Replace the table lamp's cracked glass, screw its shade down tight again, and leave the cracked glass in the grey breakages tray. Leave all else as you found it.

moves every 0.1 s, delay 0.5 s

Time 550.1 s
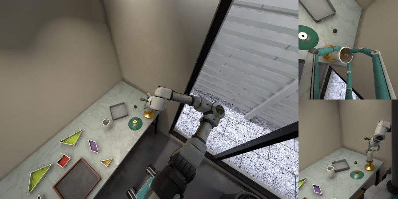C555 R497694383480577561571468563045t500465699i512507695m470522699e598658335

R487439499500493500500m514479495e494468493
R472467501501491500500e487471498
R457499502501491500500
R446525503500491500500
R442538503500491501500
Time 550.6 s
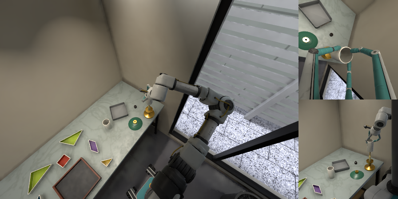C555 R497670383480577561570468564045t500465699i512507695m470522699e597635332

R441542503500491501500
R441543502500491501500
R441544503500491501500
R441544503500491501500
R442545503501491501500
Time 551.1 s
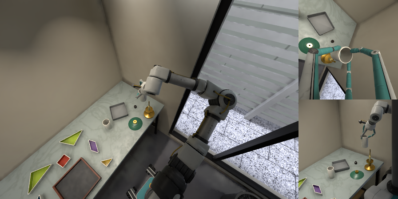C555 R483664385474577558562467571045t500465699i512507695m469521699e590620331

R442544502501490501500e448502520
R441544502500490501500e446506520
R442544503500491501500m514479495
R443543503500491501500
R447540503500492501500
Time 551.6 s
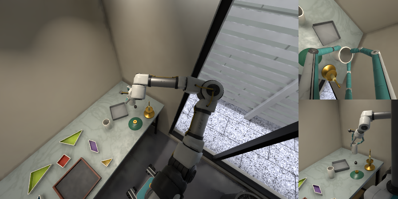C555 R459681386467577555554468578045t500465699i512507695m469521699e572611336

R456533502500493501500
R468524501501495501500
R481514500
hold
R496501498500499501500
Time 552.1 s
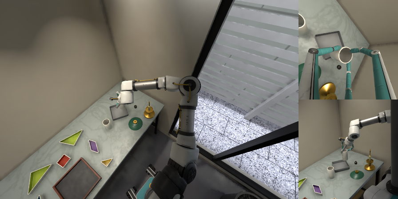C555 R436699388461577550544468584045t500465699i512507695m468520700e549610343

hold
hold
hold
hold
hold
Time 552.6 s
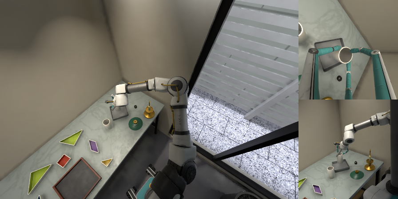C555 R425707388458577548540468586045t500465699i512507695m468520700e537613345

hold
R502499498
hold
hold
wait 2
R500506498
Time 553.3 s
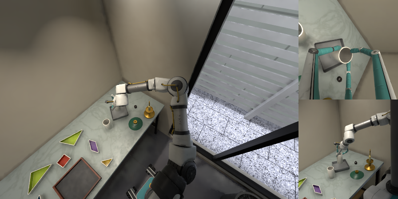C555 R425708388457577548539468586045t500465699i512507695m468520700e537613346

R500514498
R500525498
R500530498
R501528498e491515507
R500521498
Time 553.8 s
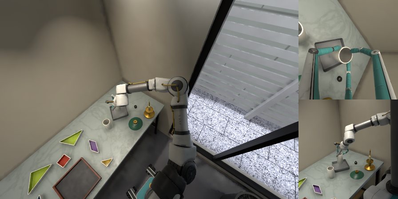C555 R425708388457577548539468586045t500465699i512507695m468520700e537614346

R500512498
hold
hold
hold
hold
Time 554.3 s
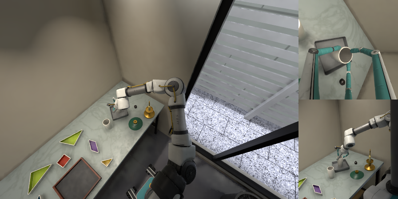C555 R426718388457577548539468586045t500465699i512507695m468520700e534616347

Rt500508499m508490498
Rt500500501m500500501
Rt500499500i501501500m499500500
Rt500499500i502501500m498500500
R500500499t500498499i503502500m498500499
R501498498t500498500m497501500
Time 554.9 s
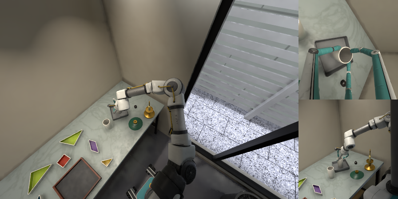C555 R425720388457577548539468586045t500465699i512507695m468520700e533618348

R503491495t500491500i513508502m493503500
R505482491t500487500i524514503m489505500e514501501
R505472480500498500500t500488500i525514503m490505500e519502501
R503467469500497500500t500495500i516509502m495502500e520498499
R496470455500494499500t500500501i507504501m500499500
R488477444500491499500t500501500
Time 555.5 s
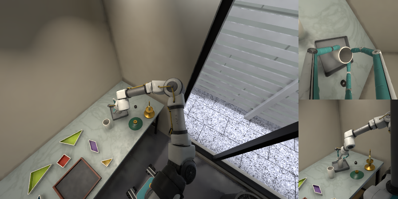C555 R425720388457577548539468586052t500461699i515509695m465522699e533618348

R482485437500489499500t500501500i502501500e492494497
R479489435500488500500e489503501
R480492437500489500500i501500500e487502501
R481493442499489500500e483499498
R484494452499491500500e488503501
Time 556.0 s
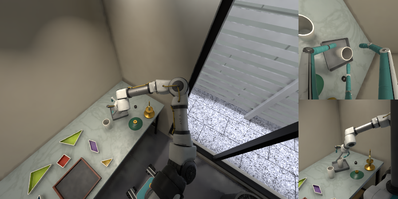C555 R426711380456577546537468587090t500448700i542525699m454527700e539616347

R488495464e491509504
R493497478500496500500e497511506
hold
hold
hold
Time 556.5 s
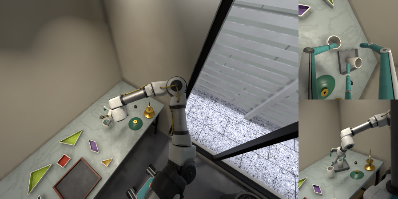C555 R419707356450577540523468592089t500449700i544525699m455526700e534614346

R500499498
hold
hold
R496507500
R491516503
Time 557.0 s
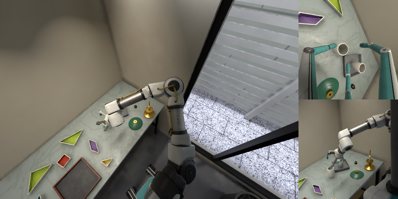C555 R415706347448577536518468593089t500449700i544525699m455526700e531616347

R486527506
R483533508
R484532507500500500500
R488528506t500503500i497499500m502499500e483518505
R492518503t500508500i493496500m507496500e491515505
Rt500512500i490494500m510494500e497511504
R499503500t500512500i490494500m510494500
